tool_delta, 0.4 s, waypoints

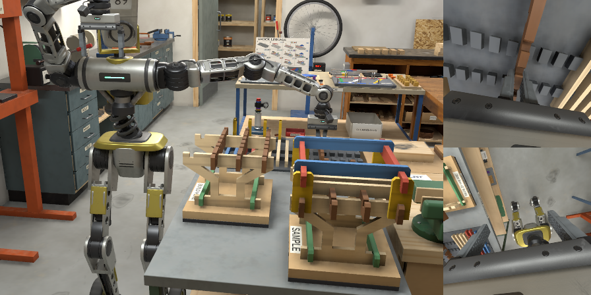R -373 209 1526, 0 100 0, -99 0 11, 110. L 394 599 1787, 1 100 0, -99 0 14, 12. Base. Camera 661, 0 32 95, 100 -1 0

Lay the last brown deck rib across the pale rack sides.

R500501500500500500500 L582570406500501499488 B500500500
